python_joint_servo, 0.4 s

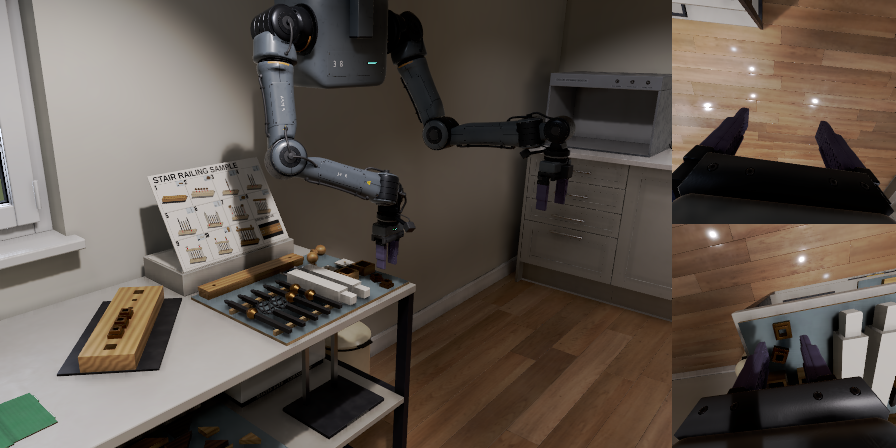R joints 15 14 -68 83 -56 -67 -65, 232 -2 88, 0 0 -100, 10 -99 0, 44. L joints 22 4 8 80 2 -102 -11, 550 331 276, 0 0 -100, 0 100 0, 94. Torso joints 699. Camera 1301 -1176 698, -71 64 -30, 67 74 0
right.servo_j([0.263, 0.239, -1.192, 1.453, -0.978, -1.166, -1.127])
right.gripper.move(0.044)
left.servo_j([0.383, 0.066, 0.141, 1.392, 0.037, -1.780, -0.192])
left.gripper.move(0.094)
torso.move(0.699)

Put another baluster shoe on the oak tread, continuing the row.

right.servo_j([0.268, 0.231, -1.195, 1.445, -0.972, -1.162, -1.131])
